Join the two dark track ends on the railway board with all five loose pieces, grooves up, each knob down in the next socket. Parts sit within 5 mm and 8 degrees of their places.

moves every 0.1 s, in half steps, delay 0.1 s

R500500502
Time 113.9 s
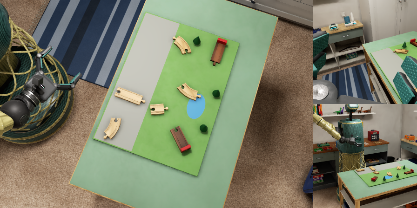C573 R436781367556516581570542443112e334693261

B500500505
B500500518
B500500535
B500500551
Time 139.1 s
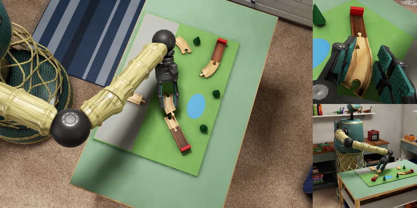C573 R524837351508554416400500491039e448768311

R496510501e503486510
hold
hold
R500500500
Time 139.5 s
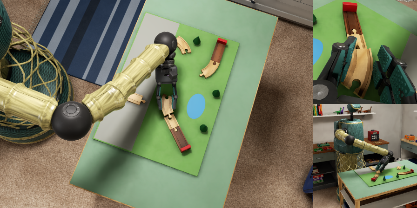C573 R523839350504554416400501496039e449763314

hold
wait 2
R500500500498500502500
R500502500497500504500e504488512
R500506500496500502500e504482514
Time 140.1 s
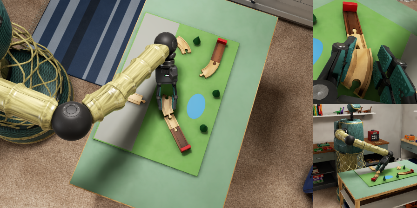C573 R523840350503554416400500496039e449763314

R500506500e504484512
R500506500e504484512
R500506500e504484512
R500506502e504482514
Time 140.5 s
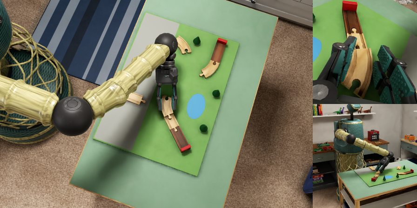C573 R523841350503552415400499496039e450760317

R500504502e504482514
R498502502e501480510
R498502500e501480510
R498506500e501484510
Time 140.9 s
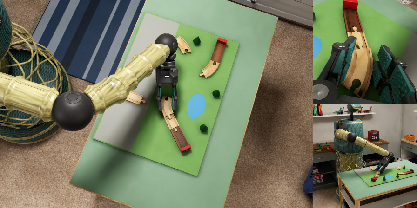C573 R523842350503552415400499496039e451755320

R500506500e501486510
R502508502e504488516
R502508502e504486518
R500506500e501488510
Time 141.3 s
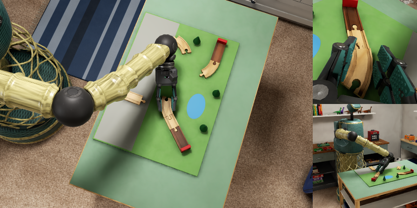C573 R523844350503552415400499496039e451753323

Re500496502
hold
hold
R498502500500500500514
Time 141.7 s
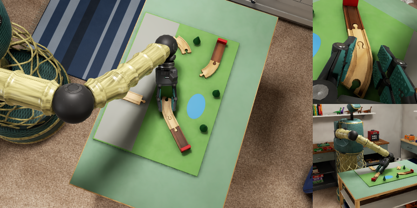C573 R523844350503552415400499496039e451752324

hold
hold
hold
hold
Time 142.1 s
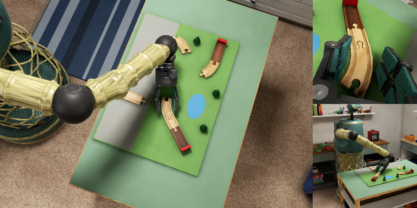C573 R523845349503552415400499496054e451752324

R500490502e499482506
R500478502500500500506e498460516
R504464514500496500500e498438533
R504460532500492500500e500434544
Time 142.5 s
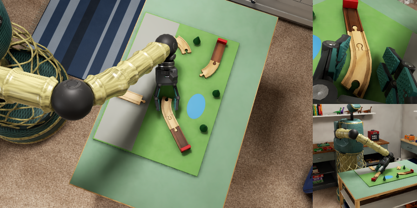C573 R523842350503552415400499496060e451748326

R509462555500486500500e502452546
R516470579500480500500e504472548
R518480594502476500500e507482556
R520486604502474500500e510492559
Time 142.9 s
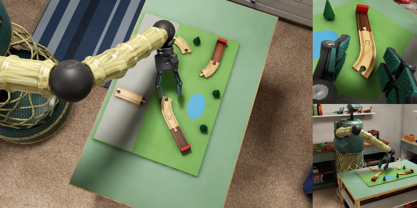C573 R527834366516553417402499481059e452737339

R520490608500474500500e510500561
R520494608500472500500e508498563
R520498606502472500500
R520500606502472500500
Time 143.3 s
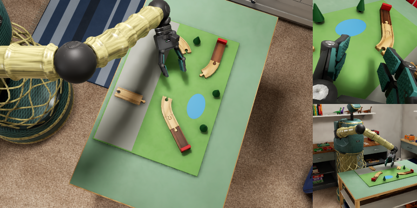C573 R531833389532553422407499462059e454736352

R520502606502472500500
R520506606502472500500
R519510600502474500500e506526548
R518512590500476500500e505530542
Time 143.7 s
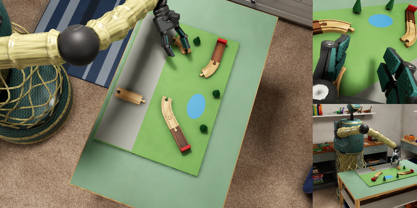C573 R536834411546554430416500445059e455740365

R515516569500480500500
R510516549502486500500
R504512530502492498500
R501506510
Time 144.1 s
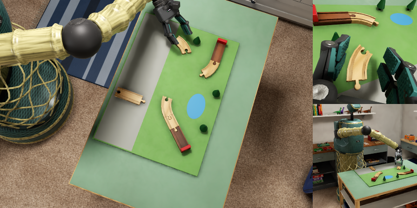C573 R538837423553555435423500436059e456744371

hold
hold
hold
hold
R505508493498500500500
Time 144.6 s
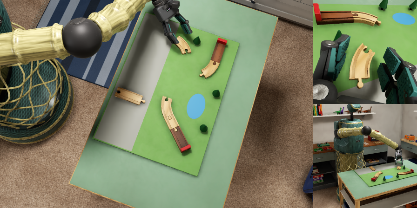C573 R538837423554554435423500436059e456744371

R511518489496500501500
R512526486
R509528489
R505522491
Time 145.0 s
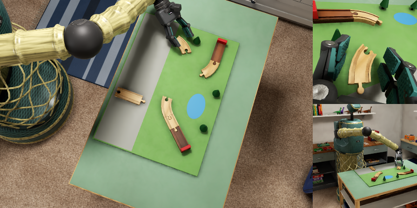C573 R540841420553553434423499436059e456746372

R503514496
hold
hold
R500498500500500500470
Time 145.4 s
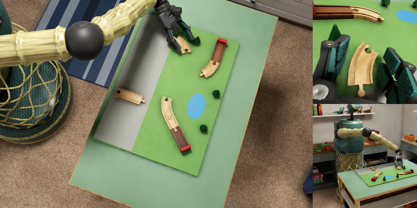C573 R541844419554553434423499436060e457749371

hold
R500500500
hold
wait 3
R500486500
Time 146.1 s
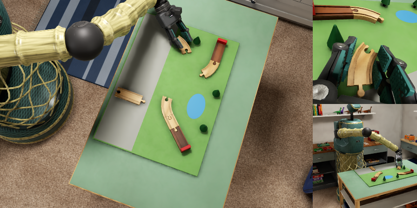C573 R541844419554553434423499436039e457748371

R500472498
R499460490500490500500
R495460478500478500500
R493464463500466500500
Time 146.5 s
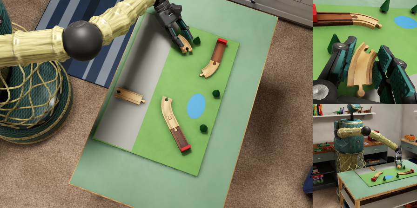C573 R541838418557553437426499432039e456744369

R492470453500456500500
R491478445500448500500
R488484441500444502500
R488490441500442502500
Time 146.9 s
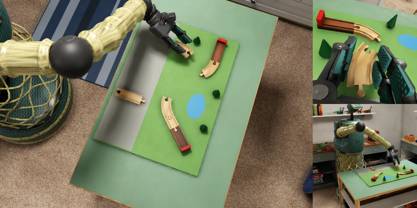C573 R539832408575553460453499412039e452731350

R488496441500440500500e458460374
R488498441500440500500
R486498441500442500500
R486500439502442502500
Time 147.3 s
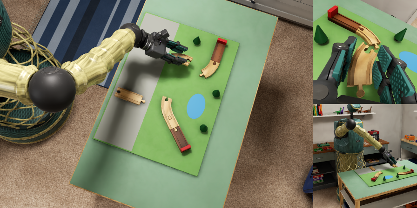C573 R536831396584553494494498400039e444722324

R488502439502440502500
R488504439500440500500
R486504441500440500500
R486508439500440500500
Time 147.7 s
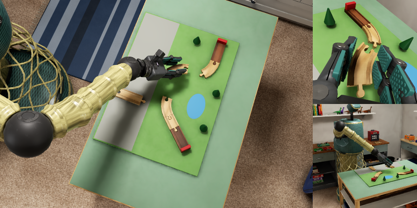C573 R533832382577554534542499409039e427727290

R488512439502442500500
R489518443502446500500
R489522449500454500500
R493524461500466498500
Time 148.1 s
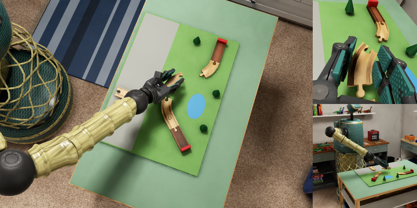C573 R530835371560554559570500429039e418738274

R497522474500476500500
R498518488500488500500
R502512498
R500506502
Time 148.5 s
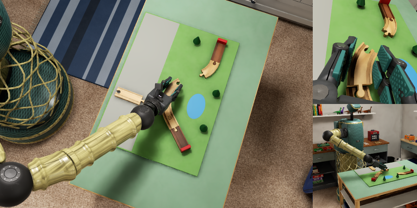C573 R529839367551554567580499440039e414748268

hold
hold
R500502502
R501506504
R501510504
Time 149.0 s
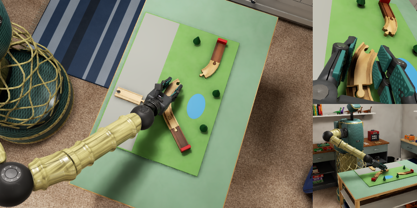C573 R529840367551554567580499440039e414749268

R500510502
R500510500
R502506500
R502504500
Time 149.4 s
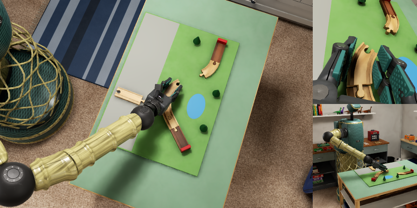C573 R529842367551554567580499440039e415751268

R500502502
R498502502
R498504502
R500508500
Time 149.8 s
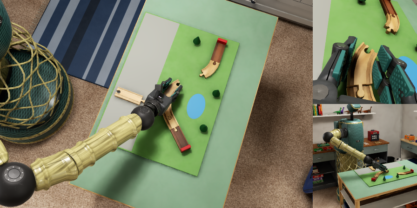C573 R529843367551554567580499440039e415752268

R500510500
R500508500
hold
hold
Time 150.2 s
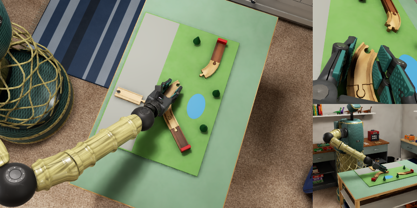C573 R529845367551554567580499440039e415753268

R498500502498500500515
hold
hold
hold
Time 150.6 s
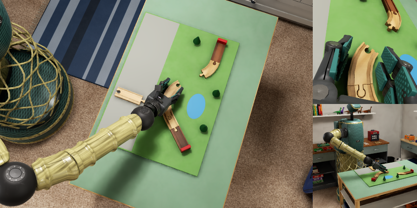C573 R529845367551554567580499440054e416752268

R500496500
R500484502
R498470502498498502506
R490462501495490505500e497456506
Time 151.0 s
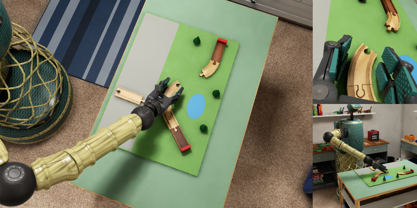C573 R529843367551554567580499440054e416751268

R482462500491478507500e500448512
R472468500485466508500e507442521
R464476499479456511500e514438532
R457486497473450512500e519444538
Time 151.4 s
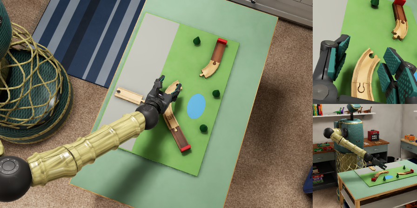C573 R524835367535562570590499456060e416741271

R455492496471448510500e522446544
R453494496471446506500e524450547
R455496496470446504500e527456549
R455500496470446502500e525458549
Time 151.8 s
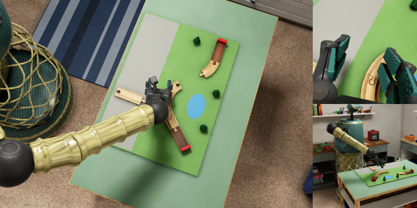C573 R514833365502579562600499498060e421728281

R455500496470446500500e523458550
R455500496469446496500e518458548
R457502495471446492500
R457502495472446489500
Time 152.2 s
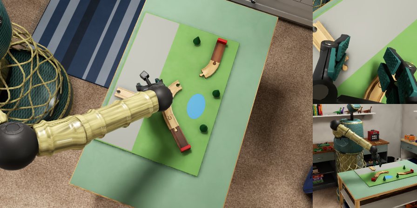C573 R505834364485590541593499536060e424719290

R457504495472446487500
R457504495474446485500e501454536
R457506495476446483500e496456529
R457510495479446480500e491456527
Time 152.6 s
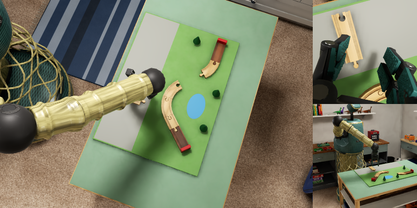C573 R497834363483597520576500565060e424711296

R461512495481448478500e489456526
R465516496485454480500e488464520
R469518498489460481500e492472517
R478520499492472487500e496484515
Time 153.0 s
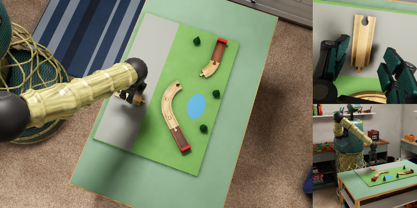C573 R489837362495600504547499588060e422703301

R486518498495482493500
R494510501498492496500
hold
hold
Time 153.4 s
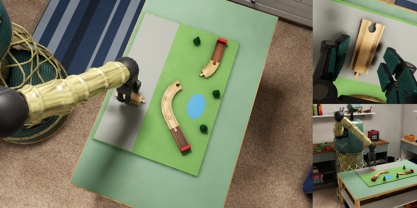C573 R486840362500600500536500593060e421700303

hold
R498512500500498502500
R498524500502498502500
R500530500
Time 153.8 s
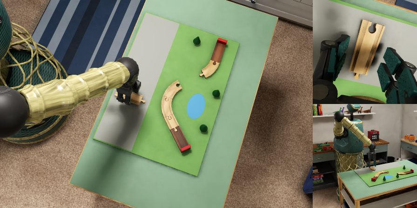C573 R486842362499600500536500593060e422701303

R500530500
R498522502
R500512502
R500504502
